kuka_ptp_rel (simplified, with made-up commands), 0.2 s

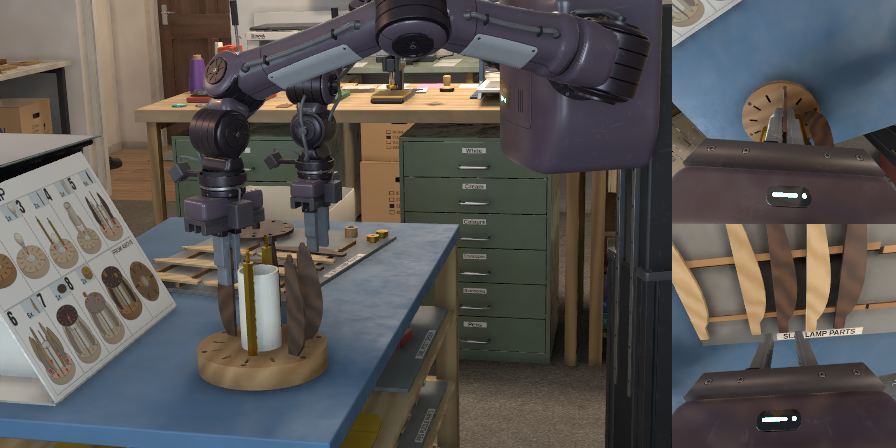R joints 102 52 -117 112 -71 0 3, 429 -231 66, 0 0 -100, -55 -83 0, 31. L joints 108 14 -128 66 -66 29 -90, 606 141 125, 0 0 -100, -79 -61 0, 4. Torso joints 773. Base. Camera 668 1697 574, -14 -96 -24, -99 15 -4

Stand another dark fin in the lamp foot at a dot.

R: PTP_REL {A1 -1.20, A2 -0.41, A3 -0.31, A4 -0.98, A5 1.00, A6 -0.73, A7 -0.30}
L: PTP_REL {A1 0.05, A2 0.24, A3 0.03, A4 0.25, A5 0.12, A6 -0.23, A7 0.03}
L: GRIP(19.0)
